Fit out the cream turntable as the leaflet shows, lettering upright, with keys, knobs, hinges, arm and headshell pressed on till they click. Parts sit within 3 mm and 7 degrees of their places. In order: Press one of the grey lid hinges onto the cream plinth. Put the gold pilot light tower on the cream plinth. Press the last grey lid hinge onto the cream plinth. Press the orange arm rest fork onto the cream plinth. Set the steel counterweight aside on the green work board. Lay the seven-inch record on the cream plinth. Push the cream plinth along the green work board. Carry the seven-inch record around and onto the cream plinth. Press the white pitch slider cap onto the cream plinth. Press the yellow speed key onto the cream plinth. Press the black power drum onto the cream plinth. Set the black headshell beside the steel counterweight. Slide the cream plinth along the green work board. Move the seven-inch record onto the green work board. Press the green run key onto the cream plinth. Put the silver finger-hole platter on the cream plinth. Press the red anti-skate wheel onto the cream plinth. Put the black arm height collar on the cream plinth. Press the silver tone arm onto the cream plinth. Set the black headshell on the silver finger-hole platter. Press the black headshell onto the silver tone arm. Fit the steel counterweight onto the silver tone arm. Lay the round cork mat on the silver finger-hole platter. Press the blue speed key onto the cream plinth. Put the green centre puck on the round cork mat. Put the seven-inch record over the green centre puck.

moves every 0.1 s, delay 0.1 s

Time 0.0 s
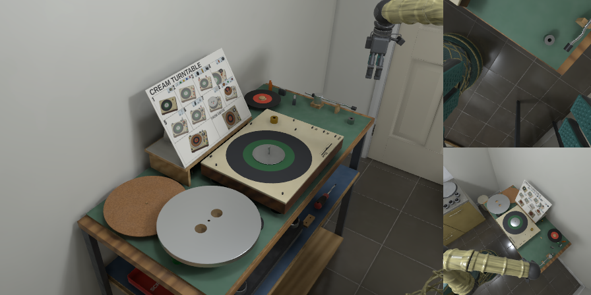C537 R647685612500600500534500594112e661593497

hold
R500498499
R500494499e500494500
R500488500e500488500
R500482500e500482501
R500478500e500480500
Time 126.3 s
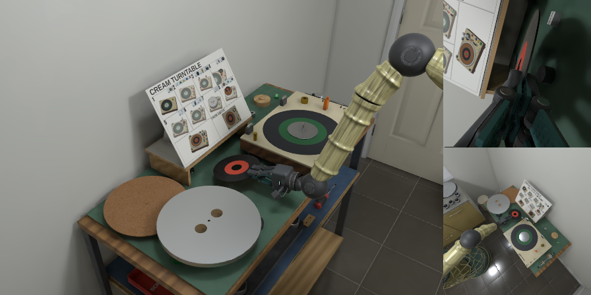C537 R528743531421522557519597488001e629623510

R477501531
R477498532500500500500
R479498532500502500500e498512503
R482499534500505500500e496513500
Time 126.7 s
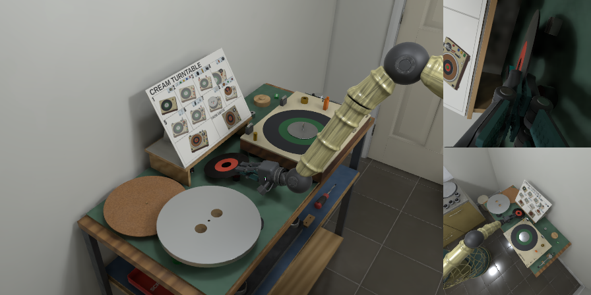C537 R518745542423525558521597486001e628629512

R482499535500509500500
R481499534500511500500
R479499532501512501500
R479500532501512501500
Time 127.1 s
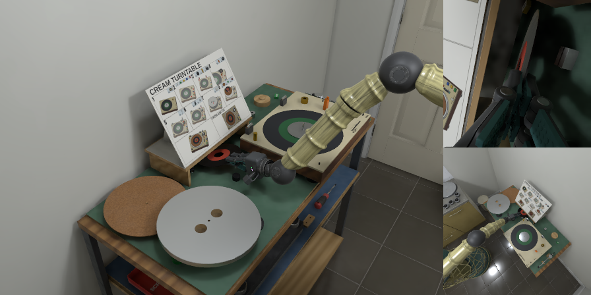C537 R510745557430526567519597483001e626637511

R483502534502509502500
R487503536503506503500
R491504535504502503500
R493503532504500502500
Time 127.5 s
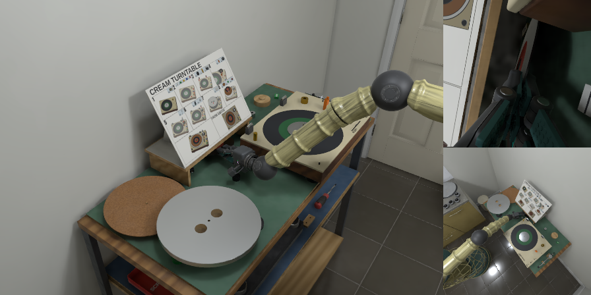C537 R502746572439522576514597483001e622650509

R495502525502500501500
R497502517
R499503510498500499500
R499504504496500497500
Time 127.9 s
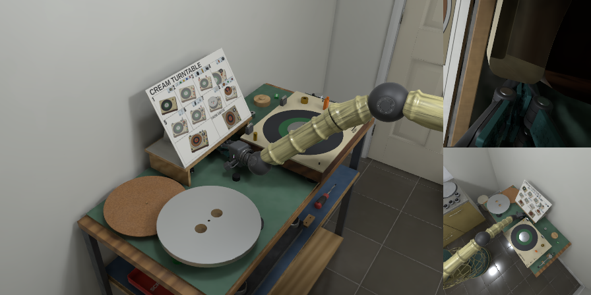C537 R500748583439519577513598485001e623659511

hold
hold
hold
R501502500498500499500
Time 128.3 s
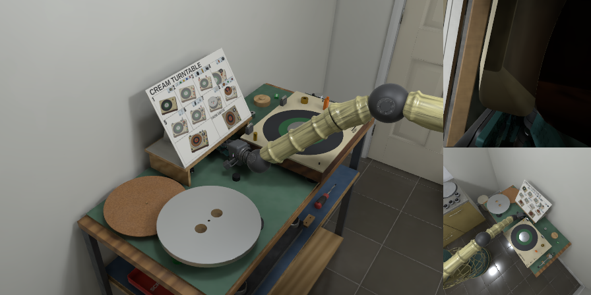C537 R499749584440522577515598483001e623660511

hold
R501501497
R503501488
R505500480497500498500
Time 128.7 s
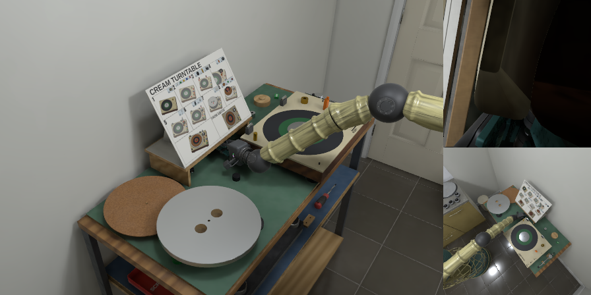C537 R500749583440522577514598483001e623659511

R505498476496500497500
R505497476496500497500
R506498476496500497500
R507498477496499497500
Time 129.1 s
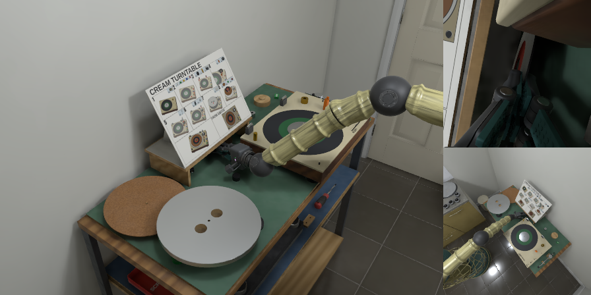C537 R502748573440525576516597480001e623650509

R508498477496497497500
R510499478496495497500e504475500
R512500479497493498500
R514501479498492498500
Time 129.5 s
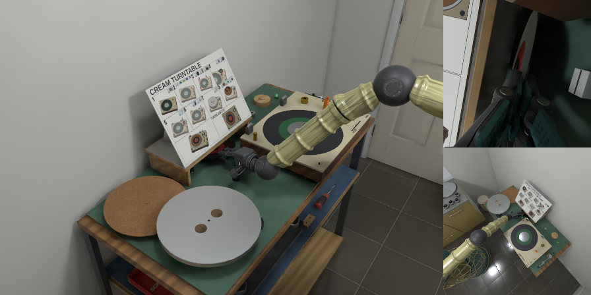C537 R505746565438529573519596479001e623643509

R514501479498492498500
R513501480498492498500
R513501479498492499500
R513502479498493499500
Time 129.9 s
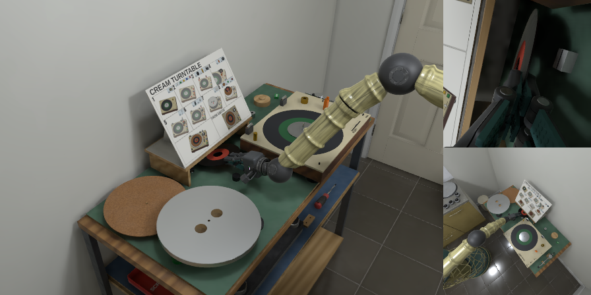C537 R510746556430529565522596481001e626636511

R512502479498494498500
R511501479498495498500
R512502478498496498500
R513502479
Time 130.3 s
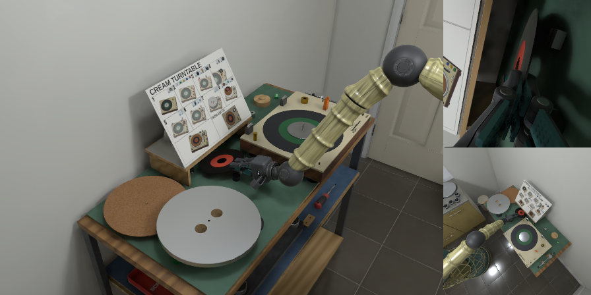C537 R515746547425529559524596483001e629631513

R513502480
R514501480
R515502480e499489493
R515502480e499490494
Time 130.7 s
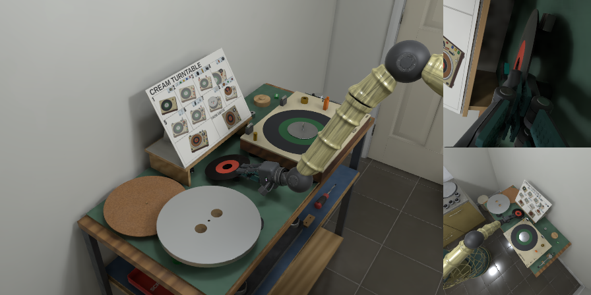C537 R521746538424530557524596483001e629627512

R514502481e500492496
R512501485
R507502491
hold
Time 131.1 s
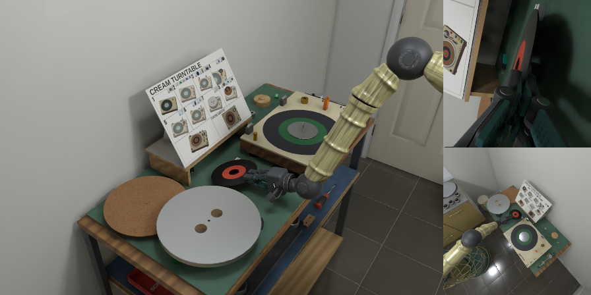C537 R527746531424530557524596483001e629624510

hold
hold
hold
hold
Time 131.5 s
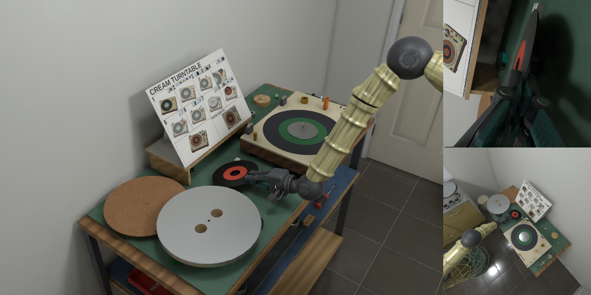C537 R527746530424530557524596483001e629624510

R501495499501500501500
R503487499503499505500
R507475502505496508500
R512469504506493510500
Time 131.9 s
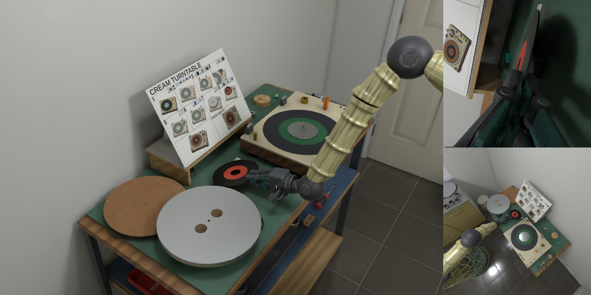C537 R527744530423526558521597485001e629623510

R512469507507491510500
R509476507507491510500
R504486505505494507500
hold
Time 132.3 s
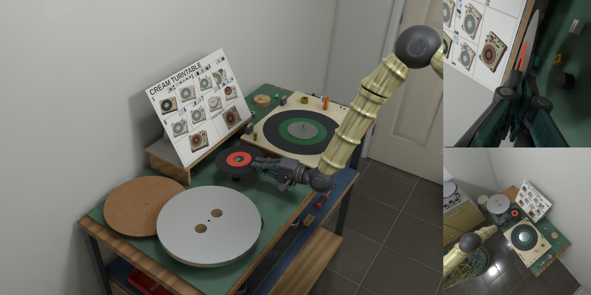C537 R532732532414510550509600496001e634618515

hold
hold
hold
R492509491495505493500e493497488
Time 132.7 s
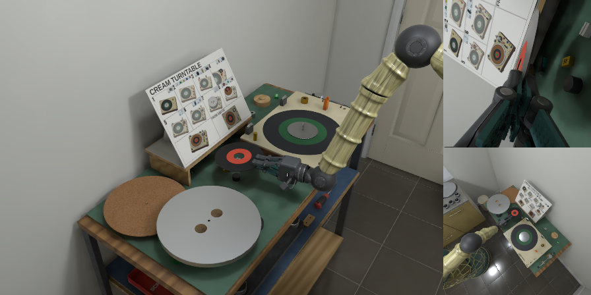C537 R532731532413507548507600498001e635618516

R482518484491509487500e487496479
R473521485491510486500
R469521494492508488500
R468516509494504493500
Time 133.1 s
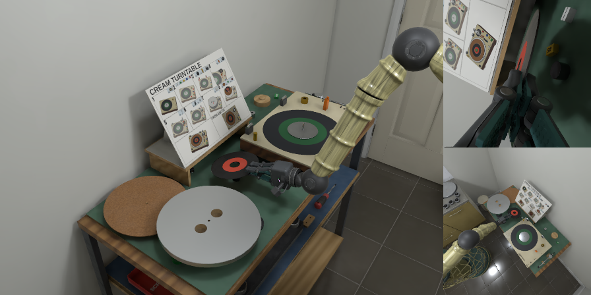C537 R526737528420523555520597487001e630618509

R468509520
R468503526
R468500527
R469499527
